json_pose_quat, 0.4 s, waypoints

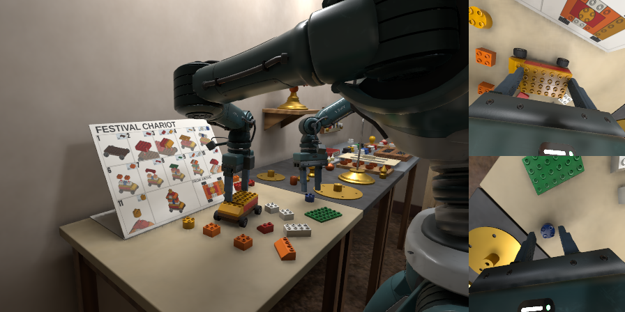R 357 -292 48, -15 9 -98, 47 88 1, 45. L 471 -33 70, 2 0 -100, 19 -98 1, 88. Base. Camera -24 586 346, 62 -76 -21, -77 -64 3
{"right": {"position": [0.357, -0.292, 0.048], "rotation": [0.084, -0.243, -0.966, -0.025], "gripper": 0.045}, "left": {"position": [0.471, -0.033, 0.070], "rotation": [0.002, 0.996, 0.094, 0.008], "gripper": 0.088}, "base": [0.000, 0.000, 0.000]}

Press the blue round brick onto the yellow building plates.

{"right": {"position": [0.360, -0.292, 0.022], "rotation": [0.085, -0.241, -0.966, -0.021]}, "left": {"position": [0.470, -0.028, 0.048], "rotation": [0.001, 0.996, 0.095, 0.004], "gripper": 0.078}}
